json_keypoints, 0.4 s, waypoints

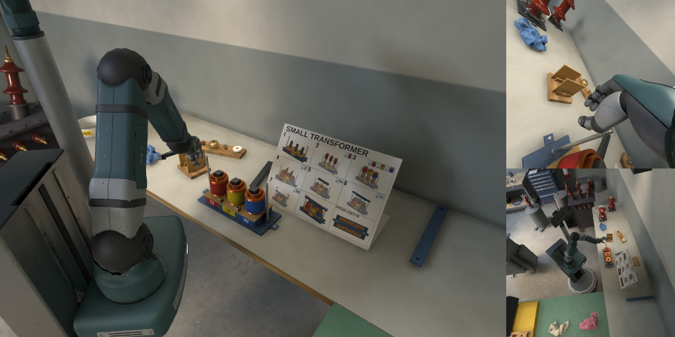R 139 562 152, 14 25 -96, 2 97 25, 22, tips 16 28 124, 21 65 125, 4 65 125. Base. Camera 321 -475 814, 2 82 -57, 100 -5 -4
{"arm": {"points": [122.4, 532.5, 267.5, 138.8, 541.9, 147.1, 139.6, 582.4, 157.7], "thumb": [15.6, 28.0, 123.9], "index": [20.7, 64.6, 124.8], "middle": [4.2, 65.0, 124.9]}, "base": [0.0, 0.0, 0.000]}

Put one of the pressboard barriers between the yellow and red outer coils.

{"arm": {"points": [56.1, 545.4, 256.1, 104.1, 568.2, 146.4, 88.3, 606.9, 155.9], "thumb": [15.6, 27.7, 124.0], "index": [20.7, 64.9, 125.3], "middle": [4.2, 65.4, 125.3]}}
